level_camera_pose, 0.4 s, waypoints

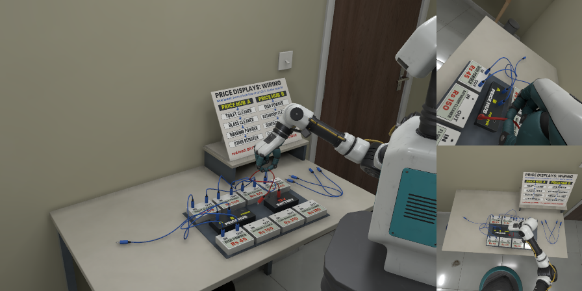R 180 698 1287, -1 100 1, -90 0 -44, 0, tips 19 38 106, 19 50 108, 7 45 63, -10 43 56, -22 42 51. Base. Camera 899, 1 42 91, 100 -2 0
R545675572499600501410500456000t500500500i500500500m500500500r500500500l500500500 B500500500

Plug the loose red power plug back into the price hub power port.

R550675570500600500418500443000t500510495i502490494l501500501
